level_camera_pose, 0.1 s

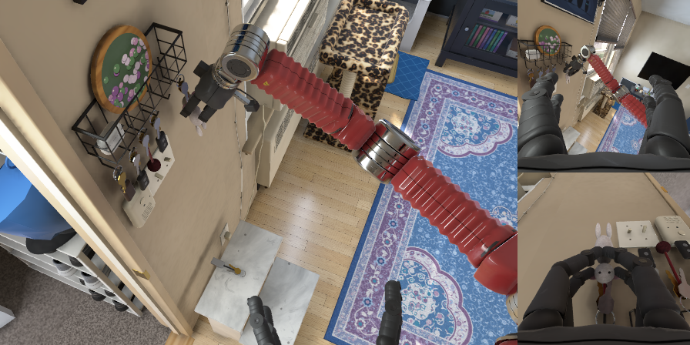R -126 749 601, -45 87 20, -40 1 -92, 0, tips 18 -8 146, 18 5 146, -18 23 147, -18 -22 146. L 75 487 114, -1 7 100, 96 -29 3, 126, tips 18 74 147, 18 -74 147, -18 -74 147, -18 74 147. Camera 2138, 0 86 50, 100 -1 0
R469687400455587520460501408000t500500500i500500500m500500500r500500500 L519622279499507600596471503126t500500500i500500500m500500500r500500500

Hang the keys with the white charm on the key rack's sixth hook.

R467689401453586521460501408000t500502499i500497498m500495499r500505499
